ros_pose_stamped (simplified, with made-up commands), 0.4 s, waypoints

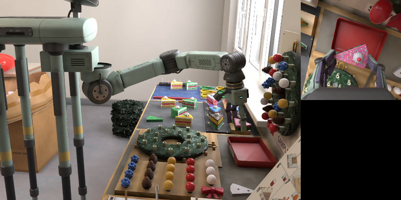R 791 -188 124, 17 4 -98, 17 -98 -1, 83. Base. Camera 412 -1306 553, 3 96 -29, 100 -3 1
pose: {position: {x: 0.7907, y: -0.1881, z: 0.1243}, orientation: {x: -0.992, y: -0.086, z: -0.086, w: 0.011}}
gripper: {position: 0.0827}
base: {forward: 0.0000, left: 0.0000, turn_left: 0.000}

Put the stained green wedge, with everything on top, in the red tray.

pose: {position: {x: 0.8089, y: -0.2437, z: 0.1193}, orientation: {x: -0.992, y: 0.094, z: -0.086, w: -0.007}}
gripper: {position: 0.0772}
base: {forward: -0.0003, left: 0.0001, turn_left: 0.000}
